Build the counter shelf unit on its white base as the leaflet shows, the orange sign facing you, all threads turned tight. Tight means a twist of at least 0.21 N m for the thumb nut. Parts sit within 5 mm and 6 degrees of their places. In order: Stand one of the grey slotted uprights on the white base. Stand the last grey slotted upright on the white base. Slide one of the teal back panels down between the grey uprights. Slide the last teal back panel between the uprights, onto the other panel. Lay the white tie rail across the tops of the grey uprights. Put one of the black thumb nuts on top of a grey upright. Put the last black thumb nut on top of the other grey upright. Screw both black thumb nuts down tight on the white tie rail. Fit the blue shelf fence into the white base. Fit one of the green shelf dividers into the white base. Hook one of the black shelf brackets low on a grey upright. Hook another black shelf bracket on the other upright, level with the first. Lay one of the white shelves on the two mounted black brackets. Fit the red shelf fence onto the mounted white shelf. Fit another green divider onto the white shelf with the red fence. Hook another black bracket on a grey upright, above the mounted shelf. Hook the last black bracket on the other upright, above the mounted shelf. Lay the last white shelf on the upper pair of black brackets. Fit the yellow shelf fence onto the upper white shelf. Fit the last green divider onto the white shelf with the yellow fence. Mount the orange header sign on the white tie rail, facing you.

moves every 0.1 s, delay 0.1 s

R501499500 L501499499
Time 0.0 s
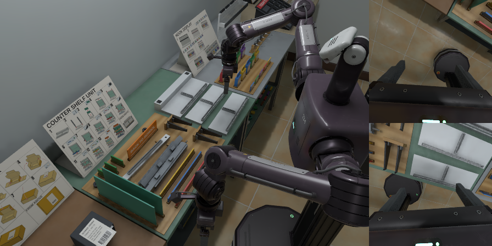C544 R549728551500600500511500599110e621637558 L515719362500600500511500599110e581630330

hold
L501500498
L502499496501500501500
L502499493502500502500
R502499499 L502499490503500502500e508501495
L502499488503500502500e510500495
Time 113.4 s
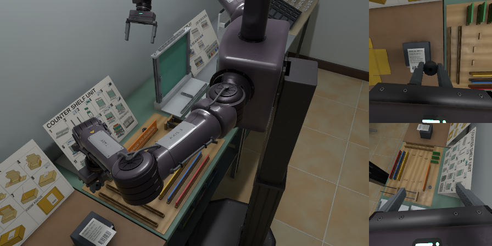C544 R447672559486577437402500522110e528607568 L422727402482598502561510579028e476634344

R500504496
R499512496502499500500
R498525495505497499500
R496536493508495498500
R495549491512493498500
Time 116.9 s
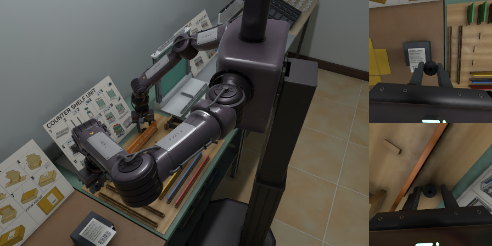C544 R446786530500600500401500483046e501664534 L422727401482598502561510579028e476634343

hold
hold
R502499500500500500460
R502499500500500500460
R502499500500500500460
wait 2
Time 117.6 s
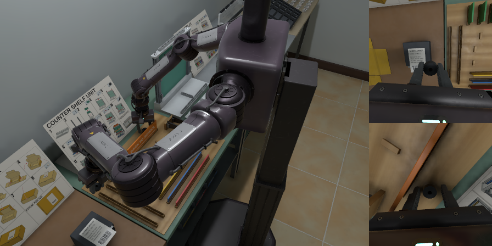C544 R446786530500600500401500483032e501665534 L422727401482598502561510579028e476634343

R502499500500500501468
hold
R502499501500500500500
hold
hold
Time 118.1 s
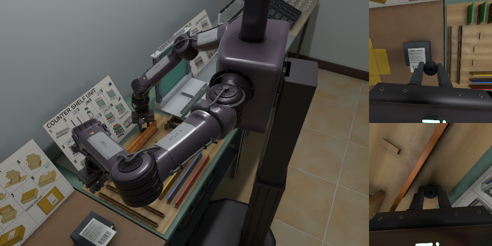C544 R446786530500600500401500483027e501665534 L422727401482598502561510579028e476634343

hold
hold
R502493500
R502487501
R500479502501497500500
R498473502501493500500
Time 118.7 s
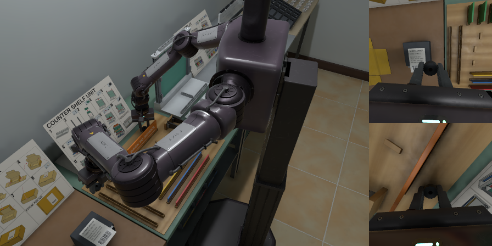C544 R446781530500600501402500482027e501660538 L422727401482598502561510579028e476634343

R496468504502486501500
R496467505503478502500
R499466504504472502500
R504465502504470501500
R509465500504469501500e506472517
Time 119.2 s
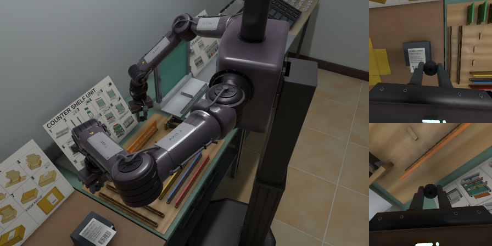C544 R444763532495600506418500442027e501644547 L422727401482598502561510579028e476634343

R514467498503469501500e512479521
R518468495503469501500e516483522
R519468493503469501500e515482519
R522469491502470501500e517484518
R525469490502470501500e520486520
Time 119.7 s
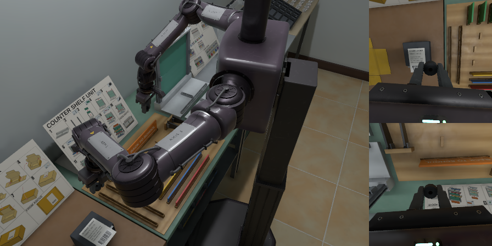C544 R452747529489599508460503408027e508634558 L422727401482598502561510579028e476634343

R525468489502470502500e518483516
R526471488502472502500e516480512
R522473487501478502500e514482509
R519477487500483501500
R513483490500490500500
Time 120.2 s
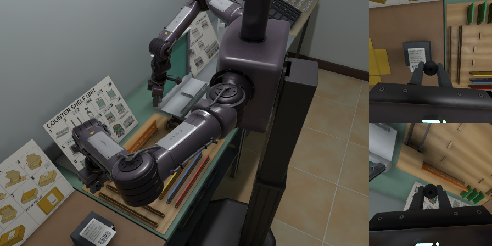C544 R466730522482598503512505401027e520623568 L422727401482598502561510579028e476634344

R508489494500496500500
R505494498
R502498500
hold
hold
R501499500
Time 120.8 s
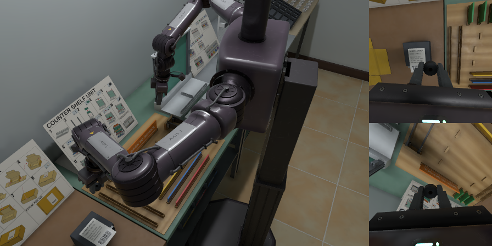C544 R468727520482598502515505401027e521621568 L422727401482598502561510579028e476634344

hold
hold
R500499499
hold
R501499500
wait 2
B500497498
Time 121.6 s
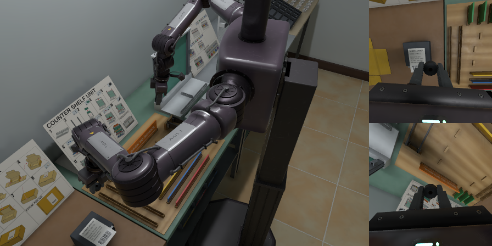C544 R467727520482598502515505401027e521621568 L422727401482598502561510579028e476634344

B500490492
B500479484
B500468475
B499458467
B499451461
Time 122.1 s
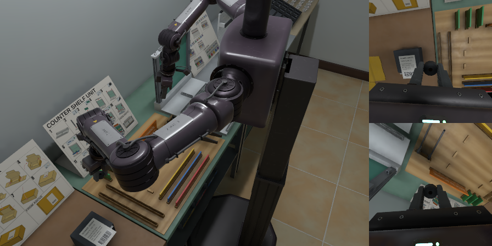C544 R477727539483598504508506400027e535621584 L423728423482598504566509574028e473634363

B499444457
B498441454
B497439452
B498439452
B498440453
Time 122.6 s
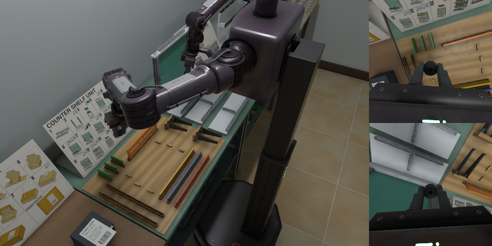C544 R507727582483598507490505401027e571621616 L434727479483598506578510561028e472634409

B498444456
B499450461
B499458467
B499467474
B500477482
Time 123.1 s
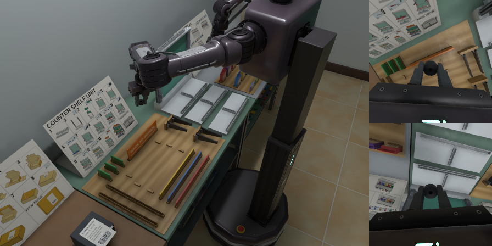C544 R537727613484598509476505403027e605621637 L450727521483598508586510550028e478634446

B500488490
hold
hold
hold
hold
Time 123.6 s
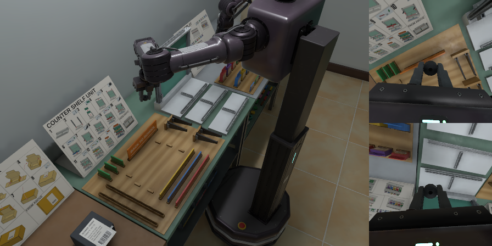C544 R540727615485598510475505403027e609621639 L451728524484598509587510548028e478634450

hold
hold
hold
hold
hold
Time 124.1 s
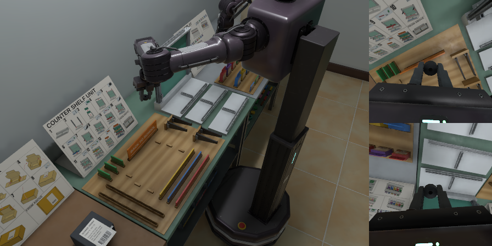C544 R541727616484598509475505403027e609621639 L452727525484598509587510548028e478634451

hold
R499495502 L503495502
R496489506 L505490506
R491480510500497500500 L508483513501500500500
R486472514500493500500 L511476519
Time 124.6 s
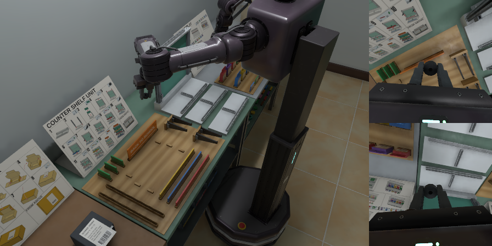C544 R538723617485598509475505403027e609620639 L452725527484598509587510548028e478633451

R479463518501487501500 L514467526503501499500
R476458522502481501500 L515461531505500499500
R474456523504477501500 L515458536506497500500
R474459522505474501500e489477491 L513457539506495500500e493481526
R474463521507472501500 L511458542506493500500e494469533
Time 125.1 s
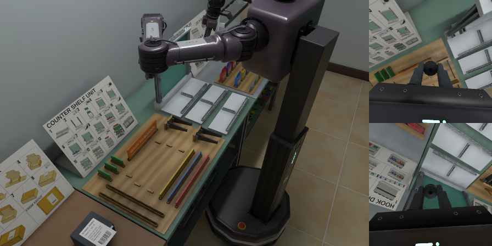C544 R525702628480598507508509401027e609611637 L459705543484597517586505551028e476629458

R474466522509471501500 L509461544505491501500e497461539
R474473522510471501500 L508468544503488502500e500462546
R475480522510473500500 L507476542501487504500e504466552
R477489520510477500500 L507488537500489504500e507474551
R480497518509482500500 L507497531499491503500e508483544
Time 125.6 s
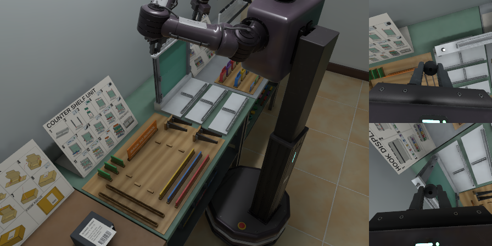C544 R509688642475596513559526424027e599600630 L463688569476595518572506569028e476608484

R485501512506489500500 L505501520499495502500e507490533
R491503507503495500500 L504501511e506492520
R496502502 L503501503e503498510
hold
hold
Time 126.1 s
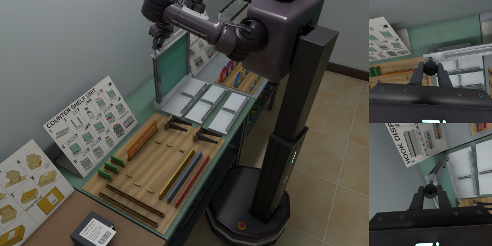C544 R504689646473595515567530432027e595601629 L464689576473595515569508572028e478604493

L501499499500500500500
R501500500 L500500500
R500502501 L500502501
R500505501 L499505501
R499508500 L497508501
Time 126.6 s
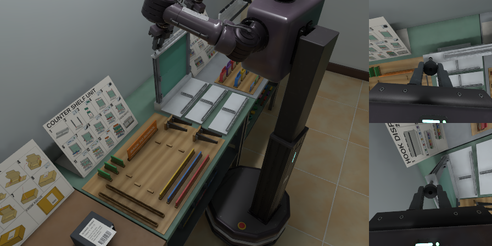C544 R503690646473595515567530432027e594602629 L464690576473595515569508572028e478605494

R498510500 L497510501
R497511501 L497510501
R498509501 L498509501500499500500
R499506500 L498506501
R499504501 L498503501500500500500
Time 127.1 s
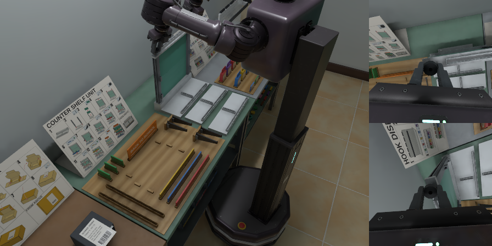C544 R502695647473595515567530432027e592604629 L462695577473595515568508573028e477608496

R498501502 L498501501
R496500502499501500500 L497500501499500499500
R495499502499501499500 L496500502
R496500502499500498500 L496500502499500498500
R498500501497500495500 L497500501497500495500
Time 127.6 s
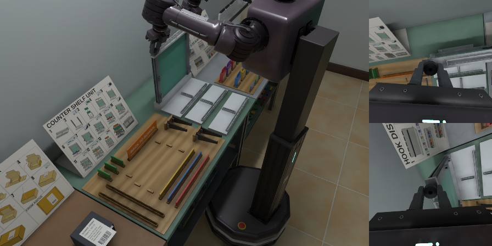C544 R500696648475596514567528431027e589605628 L460696578475596514569508572028e477608497

R499501501495500491500e473509488 L498501500495500491500
R501502500494500488500 L500502500494500489500
R502502498493500487500 L501502499493500488500
R504501497494500489500 L504501498494500489500
R505500496495500492500 L505500497495500491500e507499517
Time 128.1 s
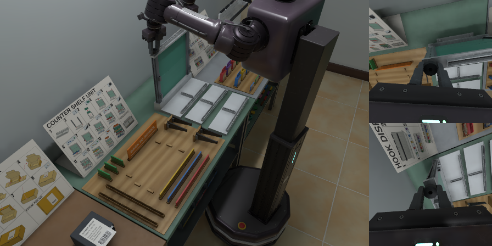C544 R500697648496600502571504430027e573610619 L460697578496600502570501572028e479610505

R505499496497500496500e482513487 L505499497e506497512
Le503499507
hold
hold
hold
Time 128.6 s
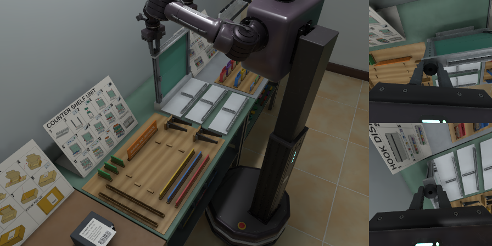C544 R501697647499600499571500430027e570611617 L461697578500600500570500572028e480608507

hold
hold
R503501498 L501500499
R504500498
hold
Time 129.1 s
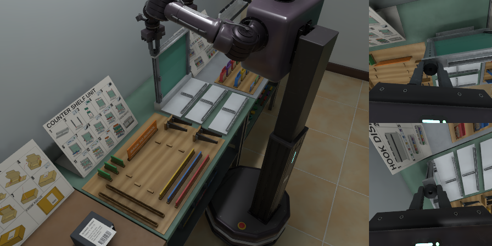C544 R501698647499600499571500430027e570612617 L461697578500600500570500572028e480609507

hold
hold
R503499498 L502500498
R504501498500502500500 L502501498500502500500
R503501498500512500500 L502501499500512500500
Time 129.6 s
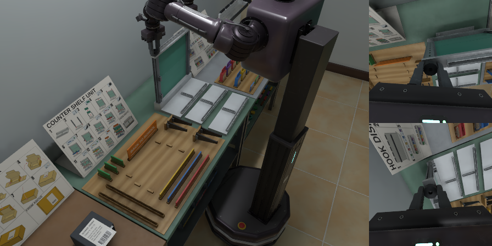C544 R501698647499600499571500429027e571611617 L461697578500600500570500571028e480609507

R503501499500524500500 L502500499500524500500
R502500499500539500500 L501500499500539500500
R503500498500550499500 L501500499500551500500e508489509
R502500498500555499500e493510495 L501500499500556500500
R503500498499556500500e494505496 L501500499500557500500e505496508
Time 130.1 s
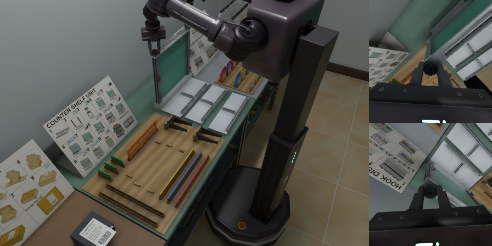C544 R501698647500600500512500401027e570615617 L461698578500600500599500512028e481605508

R503500498499556500500e495504496 L501500499500557500500e502502506
R503500498499556500500e495504496 L501500499500557500500e502502506
R502500498499556500500e495504496 L502500499500557500500e501503505
R502500498499556500500e495504496 L502500499500556500500e500504505
R502500498499556500500e495505496 L501500499500556500500
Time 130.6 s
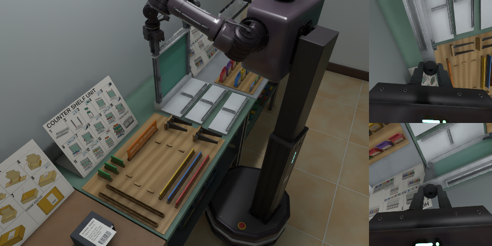C544 R501698648500600500413500451027e569615617 L461698578500600500548500412028e482604508

R502500498499556501500e496504497 L501500499500557500500e502502506
R502500498499556501500 L501500499500557500500e500505505
R502500498499556501500e497506498 L501500499500557500500e501503506
R502500498499556501500e497503498 L501500499500557500500e502502506
R502500499500556501500e497503498 L501500499500557500500e501503505
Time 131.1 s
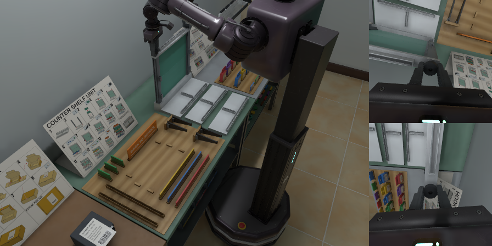C544 R501698647500600500415501553027e569616617 L461698578500600500444500417028e483603509

R502500499500556501500e497503498 L501500499500557500500e501502505
R502500499499557501500e497503497 L501500498500557500500e501502505
R502500499500557501500e496504497 L501500498500557500500e501503505
R502500499500556500500e496504497 L501500499500557500500e501503505
R502500499500556500500e496504497 L501500499500556500500e501503506
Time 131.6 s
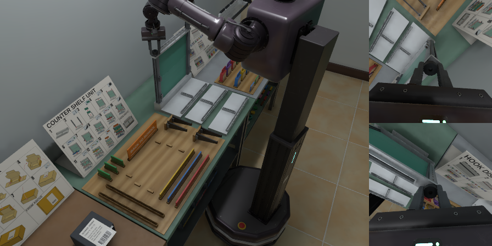C544 R501698647500600499507501600027e569616617 L461698578500600500401500511028e483603509

R502500499500556500500e496504497 L501500499500556500500e501504506
R502500499500556500500e497504498 L501500499500557500500e501503505
R502500499500554500500 L501500499500555500500e502502506
R502500499500545500500 L501500499500545500500
R502500498500532500500 L501500499500532500500
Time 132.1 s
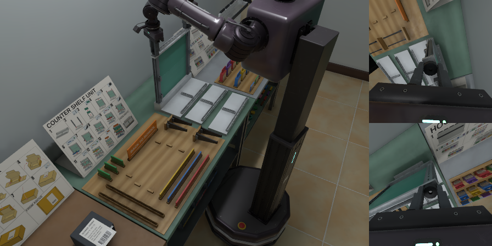C544 R501698647500600499587500548027e569618617 L461698578500600500456500590028e483603509

R503500498500517501500 L501500499500517500500
hold
L501500499500501500500
hold
hold
hold
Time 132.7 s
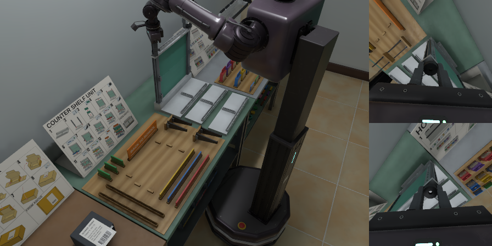C544 R501698647500600499594500535027e569618618 L461698578501600500470500596028e484602509

hold
R502500498500500500510 L501500499500500500510
L501500499500500500509
hold
hold
hold
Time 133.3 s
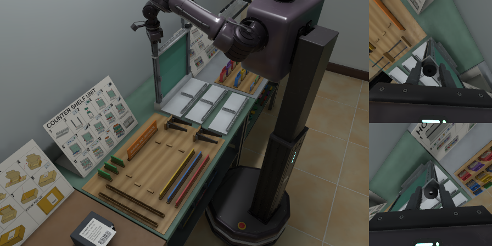C544 R501698647500600499594500535037e569618617 L461698578501600500470501596038e484602509

hold
R503499498501494500500 L502498499500493501500
R503499498501482500500 L502498499500482501500
R503499498500467500500e498494496 L501499499500468500500
R503499499500454500500 L501499499500454500500
